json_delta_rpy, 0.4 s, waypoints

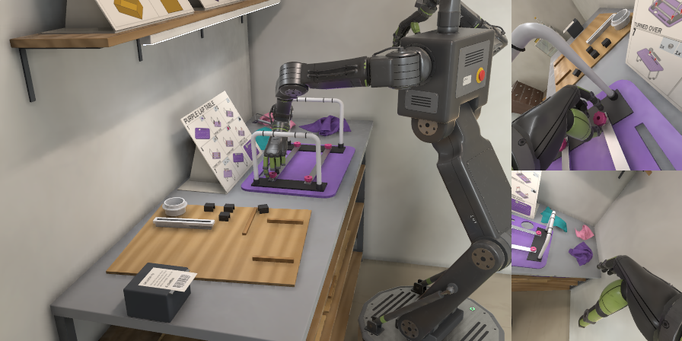R 353 -345 410, -1 0 -100, 100 -1 -1, 96, tips 15 -12 123, 21 106 124, 4 106 125, -13 107 122, -28 104 102. L 485 305 45, 0 0 -100, 45 -89 0, 14, tips 3 -27 124, 26 -67 126, 7 -45 69, -10 -42 62, -21 -40 56. Base. Camera -748 1549 742, 68 -64 -36, -70 -71 -5

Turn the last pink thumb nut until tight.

{"right": {"position": {"x": 0.1, "y": -0.1, "z": 0.0}, "thumb": {"thumb_x": -0.1, "thumb_y": 0.1, "thumb_z": 0.0}, "index": {"index_x": 0.0, "index_y": -0.1, "index_z": 0.0}, "ring": {"ring_x": 0.0, "ring_y": -0.1, "ring_z": 0.0}}, "left": {"position": {"x": 0.2, "y": -0.1, "z": 0.2}, "grip": 0.00, "thumb": {"thumb_x": 12.5, "thumb_y": -9.9, "thumb_z": -2.3}, "index": {"index_x": -10.3, "index_y": 10.1, "index_z": -2.4}, "middle": {"middle_x": -0.1, "middle_y": -0.2, "middle_z": -0.6}, "ring": {"ring_x": -0.1, "ring_y": 0.0, "ring_z": -0.6}, "little": {"little_x": -0.4, "little_y": -0.1, "little_z": -0.8}}}
